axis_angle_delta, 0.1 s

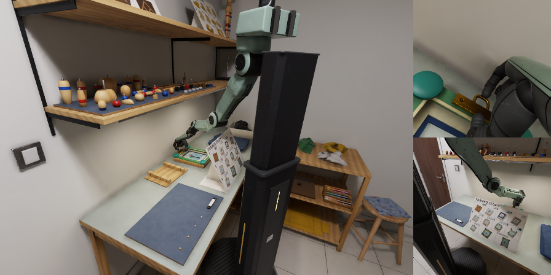R 715 47 42, -5 7 -100, 86 51 -1, 20, tips 24 28 129, 25 80 130, 8 55 76, -13 52 67. Base. Camera -575 669 741, 77 -52 -38, -55 -83 3

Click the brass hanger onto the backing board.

position: -0.1 0.3 0.1; rotation: 0.18 0.81 0.56 0.4; gripper: 0.5; thumb: 0.0 1.9 -0.7; index: 0.2 -2.0 -1.0; middle: 0.0 0.0 0.0; ring: 0.0 0.0 0.0
base: 0.0 0.0 0.0
